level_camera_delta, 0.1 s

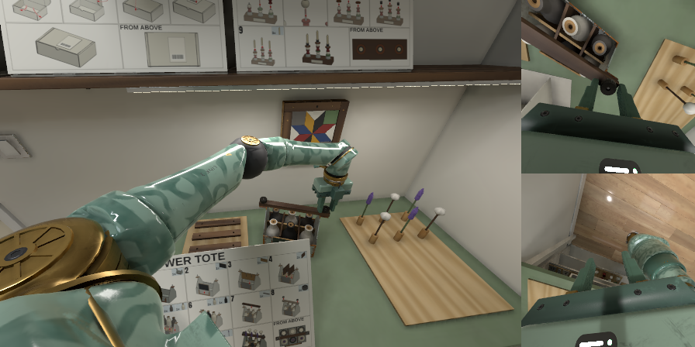R 517 423 -193, 2 100 -1, -73 1 -69, 48. L 229 460 465, 0 100 -1, 99 0 16, 35. Base. Head 42 34. Camera 1464, 0 56 83, 100 0 0

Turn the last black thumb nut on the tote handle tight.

R500500500500500500501 L500500500500445500500 B500500500
